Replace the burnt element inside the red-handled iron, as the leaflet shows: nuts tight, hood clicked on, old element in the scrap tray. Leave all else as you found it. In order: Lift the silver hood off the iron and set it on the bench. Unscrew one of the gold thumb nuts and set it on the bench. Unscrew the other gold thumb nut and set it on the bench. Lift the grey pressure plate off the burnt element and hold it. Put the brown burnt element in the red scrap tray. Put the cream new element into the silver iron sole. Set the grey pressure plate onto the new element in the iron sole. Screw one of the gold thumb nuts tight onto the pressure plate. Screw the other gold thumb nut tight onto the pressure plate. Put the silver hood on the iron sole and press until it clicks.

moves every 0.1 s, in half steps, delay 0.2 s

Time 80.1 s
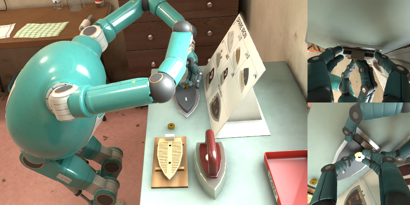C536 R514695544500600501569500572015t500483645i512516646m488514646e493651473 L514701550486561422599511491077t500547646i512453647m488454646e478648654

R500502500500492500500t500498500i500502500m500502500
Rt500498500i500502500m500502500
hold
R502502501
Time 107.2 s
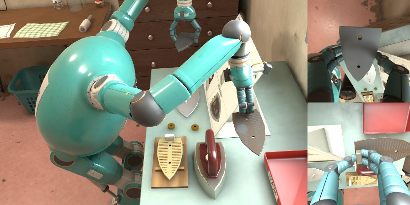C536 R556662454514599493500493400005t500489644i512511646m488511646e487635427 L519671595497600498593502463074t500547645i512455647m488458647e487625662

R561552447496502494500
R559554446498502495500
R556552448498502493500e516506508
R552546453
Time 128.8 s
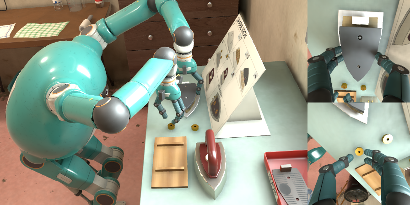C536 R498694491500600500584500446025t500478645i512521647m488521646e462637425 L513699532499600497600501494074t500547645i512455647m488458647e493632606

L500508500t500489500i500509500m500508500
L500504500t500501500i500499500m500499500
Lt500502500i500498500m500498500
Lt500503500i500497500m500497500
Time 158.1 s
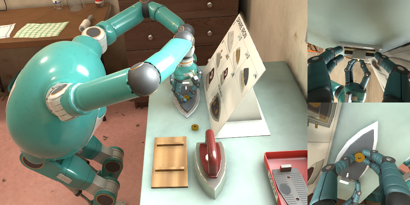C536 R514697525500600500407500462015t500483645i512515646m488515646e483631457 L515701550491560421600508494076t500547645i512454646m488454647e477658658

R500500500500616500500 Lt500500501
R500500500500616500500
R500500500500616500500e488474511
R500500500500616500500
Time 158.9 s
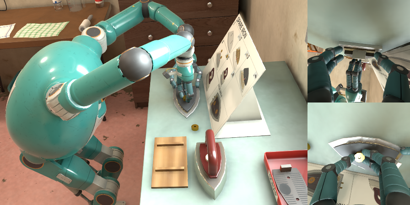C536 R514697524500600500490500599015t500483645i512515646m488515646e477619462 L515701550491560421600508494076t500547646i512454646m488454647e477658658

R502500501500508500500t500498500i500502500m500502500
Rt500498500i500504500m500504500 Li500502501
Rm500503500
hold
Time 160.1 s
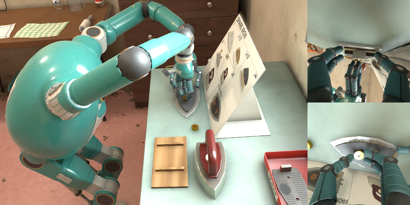C536 R514694525500600500458500591024t500479646i512520646m488520647e478621460 L514701550490560421600508494076t500547646i512454647m488454647e477658658

R501500503500384500500
R501502503500386500500
R502502501500386500500e508518494 Lt500499501
R502502501500388500500
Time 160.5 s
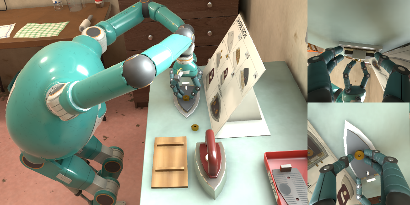C536 R514694525500600500402500517024t500479646i512521647m488520647e481628458 L514701550490560421599508494076t500547645i512454647m488454647e477658657

R501500503500386500500
R499502502500386500500
R500502500500388500500e506516496
R500502500500386500500
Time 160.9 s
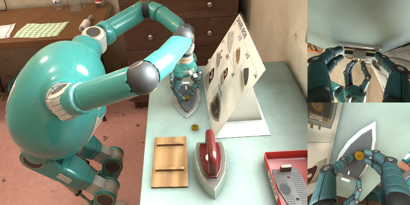C536 R514694525500600500422500437025t500479646i512521647m488520647e483633457 L514701550490560421599508494076t500547645i512454647m488454647e477658658

R502500501500386500500
R502500501500386500500 Lt500499501
R500500500500386500500e505514498
R500502500500386500500
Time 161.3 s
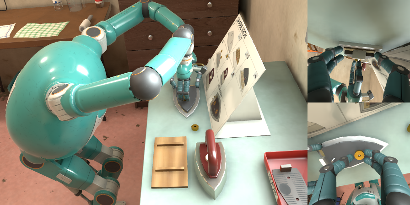C536 R514694525500600500485500401025t500479646i512521647m488520647e484636456 L514701550491560421600508494076t500547645i512454647m488454647e477658658

R500502500500386500500 Li500502500
R501502498500386500500
R501500498500386500500e503514497
R501502498498388499500
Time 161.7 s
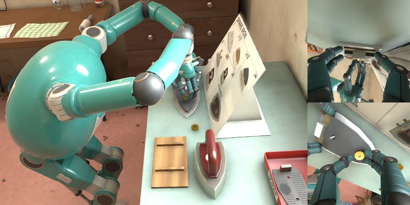C536 R514694525500600501565500424025t500479646i512521647m488520647e486640455 L515701550491560421600508495076t500547646i512454647m488454647e477658658

R503502499500386500500
R503502499499386502500e504514499
R503502499500388500500
R502506501500386500500 Lt500501500
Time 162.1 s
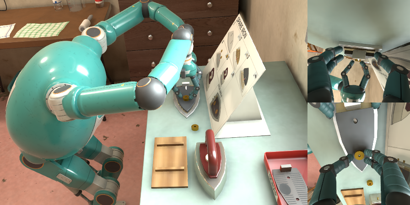C536 R514694525500600501600500500025t500479646i512521647m488520647e487644454 L514701550491560421600508495076t500547646i512454647m488454647e477658658

R503508499500392500500t500505500i500495500m500496500 Lt500500499
R503508499500436500500i500494500m500495500 Lt500500499
R503506499500482500500t500505500i500494500m500495500 Lt500499500
R502504501498504499500t500500499i500497500m500499500 Lt500500501
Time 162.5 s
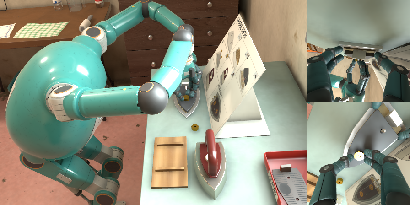C536 R514695525500600501568500574023t500479646i512520647m488520647e488647454 L514701550491560421600508494076t500547645i512454646m488454647e477658658

R502504501499516502500t500508497i500494498m500494498e497488501
R500504500499554502500t500516493i500488495m500489495
R500502500500596500500t500522490i500485493m500484493
R501502503501614498500t500520491m500485494
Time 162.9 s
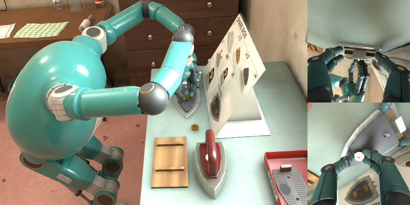C536 R514696525499600500569500573017t500482645i512516647m488517647e487646454 L514701550491560421599508494076t500547645i512454646m488454647e477658658

R502500501500616500500i500485494 Lt500499500
R504500501500618500500e494480500
R504500501500620500500
R504500501501618498500
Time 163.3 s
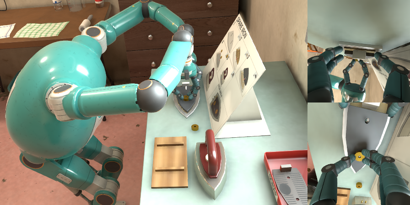C536 R513696525500600500600500509014t500484645i512515646m488515646e487645454 L514701550491560421600508494076t500547645i512454646m488454647e477658658

R504500501501618498500e494482500 Lt500499501
R504500501500618500500
R504500501500620500500e493480502
R502500501500618500500
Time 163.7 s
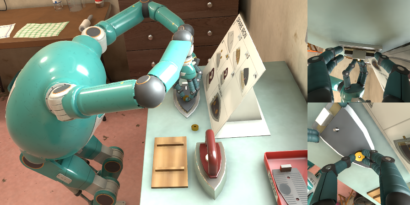C536 R514696525500600500570500428014t500484645i512515646m488515646e486641455 L514701550491560421600508494076t500547645i512454646m488454647e477658658

R502500501500616500500
R503500499500616500500e492478504
R503500499500618500500
R503500499500618500500
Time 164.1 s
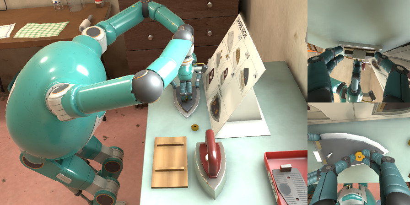C536 R514696525500600500488500401014t500484645i512515647m488515646e485637456 L515701550491560421600508495076t500547646i512454646m488454647e477658658

R503500499500620500500e491476507
R503500499500618500500 Li500501501
R501500498500616500500
R501500498500616500500
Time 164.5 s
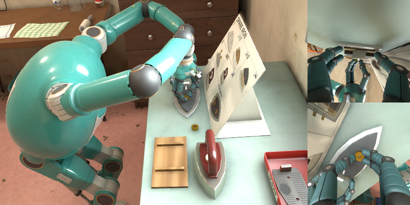C536 R514696525500600500410500457014t500484645i512515647m488515646e483631457 L515701550491560421600508494076t500547646i512454646m488454647e477658658

R500500500500620500500e490476509 Lt500500499
R500502500500620500500
R499502502501618503500t500517493m500485494e490474511
R502506501501618503500 Li500501500
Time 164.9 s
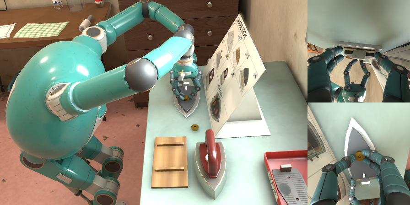C536 R514695524501600499409501542009t500488643i512513646m488515646e480626458 L514701550490560421599508494076t500547645i512454647m488454647e477658658

R502506501500610500500
R502506501500570500500 Lt500499501
R504508501502528501500
Lt500498501
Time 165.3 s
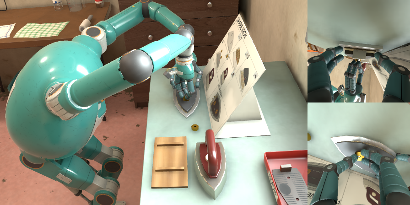C536 R514695524500600499461501592006t500489643i512512646m488514645e479622460 L514701550490560421599509494076t500548645i512455647m488454647e477658657

hold
Rm500487495 Li500499500
R506508500t500508497i500493497m500491497
Rt500498500i500502499m500500499 Lt500498501
Rt500491503i500508501m500505501
Rt500489503i500509501m500506501
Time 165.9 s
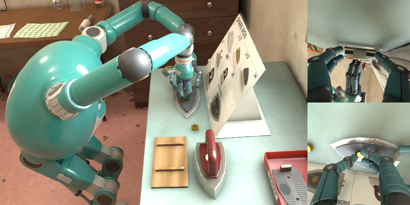C536 R514695524500600500472500596006t500489643i512512646m488514646e478621460 L514701550491560421600508494076t500548645i512454647m488454647e477658658

Rt500487504i500510502m500507502 Lt500498500
R504508499t500487504i500505501m500503501
Rt500486504i500501500m500501500
Rt500489503
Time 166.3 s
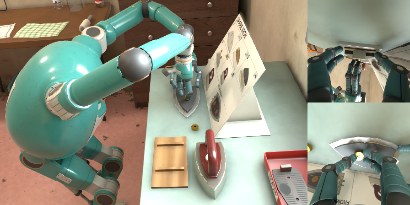C536 R514695525500600500473500596018t500485643i512520647m488520647e478621460 L515701550491560421600508495076t500547646i512454646m488454647e477658658

Rt500499500
R500496500t500505499
R500488500
R503482497500494500500t500503499i500501500m500501500
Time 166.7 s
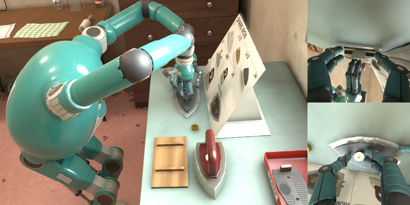C536 R514696524500600500473500596030t500473647i512521647m488520647e478622460 L515701550491560421600508495076t500547645i512454646m488454647e477658658

R505484485499464502500
R505490472499432502500
R505498461500408500500e495518465
R506502458500396500500e494520462
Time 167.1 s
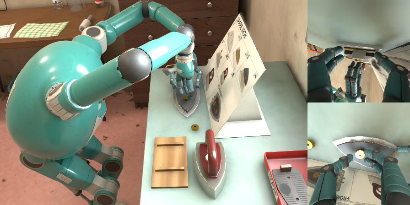C536 R514692522499600500455500589026t500478646i512521647m488521647e478623457 L515701550491560421600508495076t500547645i512454646m488454647e477658658

R507502456500392500500e495524460 Li500501501
R507502456498392499500e494524462
R507504456498390499500e492522463
R507504456500388500500e492524463 Lt500499500i500501500
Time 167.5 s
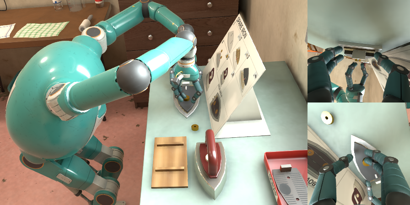C536 R515692514500600500409500542026t500478646i512521647m488521647e477626450 L515701550491560421600508495076t500547645i512454647m488454647e477658658

R507502456500390500500e489522464
R507504456499390502500e488522466 Li500501500
R506504458499392502500e490524469 Lt500500501
R507502456500390500500e487520470
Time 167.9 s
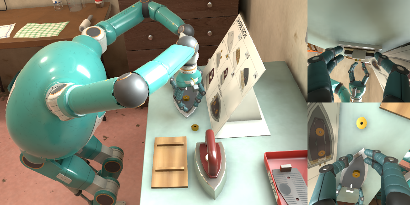C536 R517693503500600500412500453026t500478646i512521647m488521647e474633440 L515701550491560421600508494076t500547645i512454647m488454647e477658658

R507502456500390500500e485516471
R507504456498390499500e485516471
R508504458500392500500e486516474
R506504460500398500500 Li500501500
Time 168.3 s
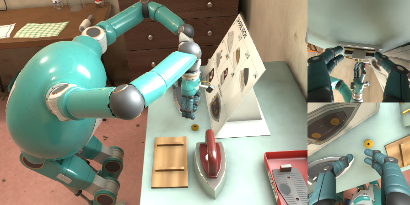C536 R518693494500600500475500403026t500478646i512521647m488521647e471637434 L515701550491560421600508495076t500547646i512454647m488454647e477658658

R504502476500436500500
R503500492
hold
hold
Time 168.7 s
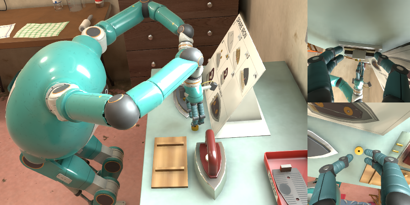C536 R519693487501600501533500405026t500478646i512521647m488521647e469639431 L515701550491560421600508495076t500547646i512454647m488454647e477658658

hold
R504518501 Lt500500499
R505534504
R503536503 Li500501500
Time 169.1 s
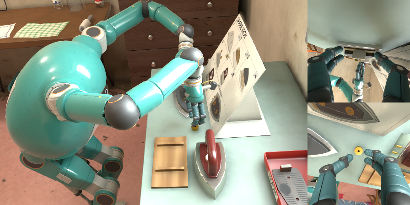C536 R519693487501600500532500405026t500478646i512521647m488521647e469639431 L514701550491560421600508495076t500547646i512454647m488454647e477658658

R504530501
R502524501 Lt500500501
R502520501t500504500i500495500m500496500
R503512499t500505500i500494500m500495500 Lt500499501
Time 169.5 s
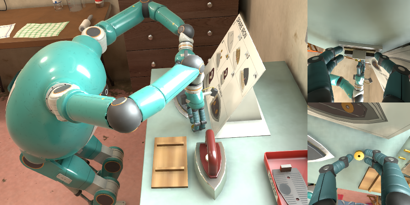C536 R519701488500600500532500405026t500478646i512521647m488521647e470642430 L514701550490560421599508494076t500547645i512454646m488454647e477658658

R502504501497498501500t500505500i500494500m500495500
R502496501i500494500m500495500
R502488501t500499500i500494500m500500499
R501482498t500502499i500498499m500498499
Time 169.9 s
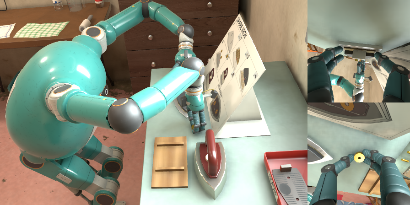C536 R519702488500600499533499406019t500481646i512516647m488518647e471643431 L514701550491560421600508494076t500547645i512454646m488454647e477658658

R501482498t500508497i500496498m500495498
R502488501t500513495i500494497m500492498
Rt500511496 Li500501501
hold
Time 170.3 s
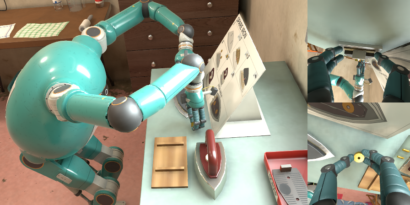C536 R519699488500600499533499406017t500482645i512514647m488517646e470642431 L514701550491560421600508494076t500547645i512454646m488454647e477658658

Rt500509497m500492497
Ri500493497
Rm500491497
R501500503500498500500t500510496
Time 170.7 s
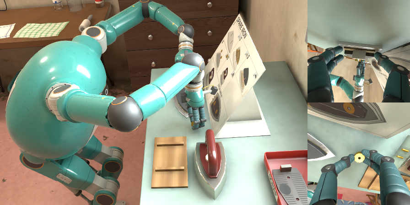C536 R519699488500600499533499406016t500483645i512514647m488517647e471641431 L515701550490560421599508494076t500547645i512454647m488454647e477658658

R500486519500486500500
R498470542500470500500t500511496e513482524
R498460567500452500500i500493497e524478540 Li500502500
R497458583500438500500i500492497m500491497e534482554 Lt500500501
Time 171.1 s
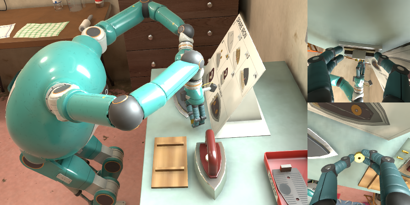C536 R519696491500600499540499408016t500483645i512514646m488517646e471641432 L515701550490560421599508494076t500547645i512454647m488454647e477658658

R495468595501428503500t500511496e541488565
R495480600501424503500m500490497e542494569
R496490604500422500500t500512496e542498576
R494498604500424500500e538502579
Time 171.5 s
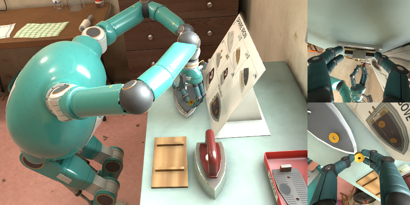C536 R518689509500600500578500438015t500483645i512514646m488517646e478637443 L514701550491560421600508494076t500547646i512454647m488454647e477658658

R493500606502426501500m500490496e533502581
R495502600502428501500i500491497m500489496
R495500581500442500500t500512495
R497502558500458500500t500513495 Li500501500
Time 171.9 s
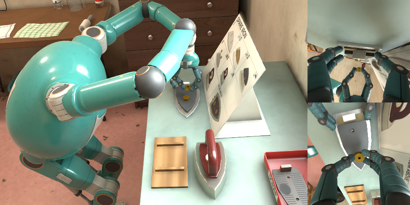C536 R516688535500600500600500497015t500483645i512514646m488517646e488637465 L514701550491560421600508494076t500547646i512454647m488454647e477658658

R500500532502476501500
hold
hold
hold
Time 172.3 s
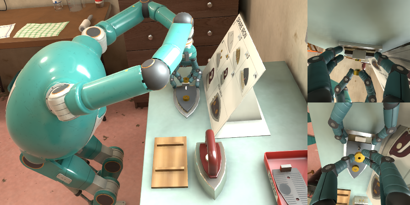C536 R515688543499600500599501517015t500483645i512514646m488517646e490638472 L514701550491560421600508494076t500547646i512454647m488454647e477658658

hold
R501514504 Lt500500499
R499528508
R499528508
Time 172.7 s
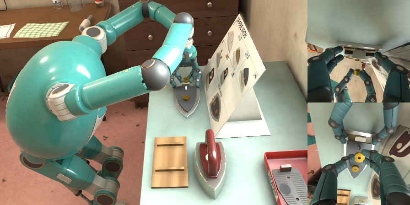C536 R515688543499600500599500517015t500483645i512514646m488517646e490638472 L514701550491560421600508494076t500547646i512454647m488454647e477658658

R500522506 Li500501500
R501516504 Lt500499501
R501512503
R502510501
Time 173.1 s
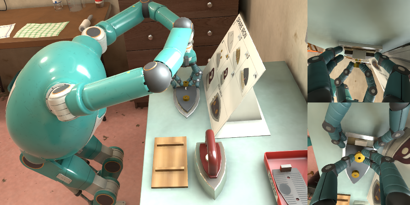C536 R515694544499600500599501517015t500483645i512514646m488517646e491641473 L514701550490560421599508494076t500547645i512454646m488454647e477658658

R503508499
R503506499
hold
hold
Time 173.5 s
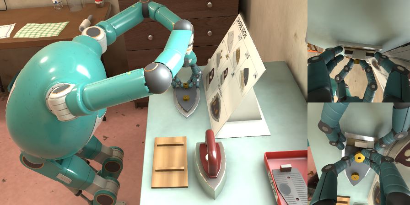C536 R515695544499600500599501517015t500483645i512514646m488517646e491642473 L514701550491560421600508494076t500547645i512454646m488454647e477658658

hold
R502502501
R502504501498506499500
R502504501498536499500
R503502499501570498500e496488499
R503502497501586498500
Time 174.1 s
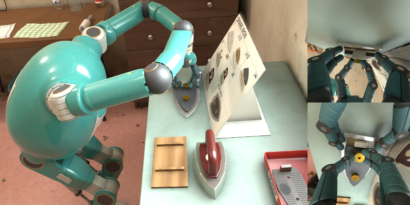C536 R515696544500600500599500515015t500483645i512514646m488516646e491642473 L514701550491560421600508494076t500547645i512454646m488454647e477658658

R503500497500590500500
R503500499499590502500e494482504
R503500499500584500500t500510496i500494498m500492497
R503500499500552500500t500503499i500498499m500497499
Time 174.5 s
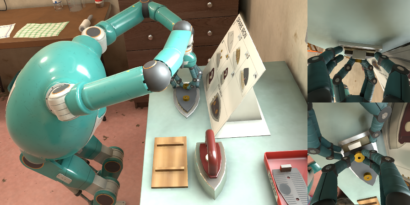C536 R515696544500600500587500450015t500483645i512514646m488516646e490639473 L514701550491560421600508494076t500547645i512454646m488454647e477658658

R503500499500518500500t500499500i500501500m500501500
Rt500498500i500502500m500502500
Rt500497500i500504500m500504500 Li500501501
hold
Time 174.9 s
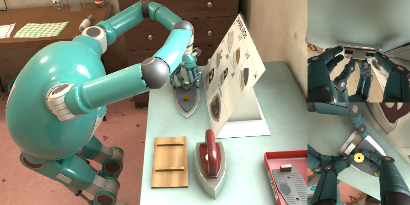C536 R515696544500600500567500425017t500481646i512515647m488517646e490637473 L514701550491560421600508494076t500547645i512454646m488454647e477658658

Rm500502500
Rt500497500
hold
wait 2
R502494501500478500500t500497501
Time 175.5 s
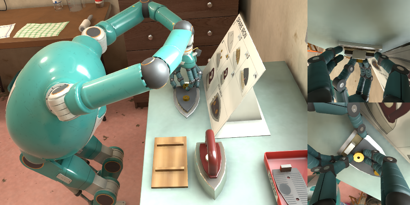C536 R515696544500600500567500426023t500479645i512518647m488520646e490637473 L515701550490560421599508494076t500547645i512454647m488454647e477658658

R500488500500454500500
R501492498499428502500t500499500i500502500
R501498498499408502500t500501500e504512499 Li500502500
R503502499500398500500
